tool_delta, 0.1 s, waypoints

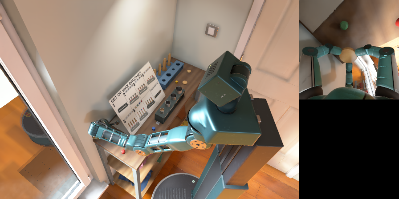R -265 1192 692, -1 100 8, -16 7 -98, 38, tips 0 -30 136, 22 13 134, -23 13 135. Base. Camera 1233, 1 77 64, 100 -1 0

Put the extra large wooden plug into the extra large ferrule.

R571508460506499513486t500508496i490494494m511494494 B500500499
